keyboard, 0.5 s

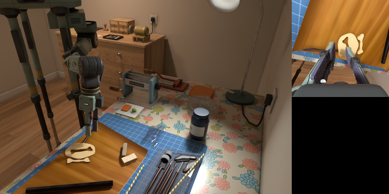R -212 498 628, -9 98 -16, -9 -17 -98, 26. Camera 582, 0 49 87, 100 -1 0

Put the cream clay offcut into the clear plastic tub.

> a10 f25 s11 i2 e8 l4
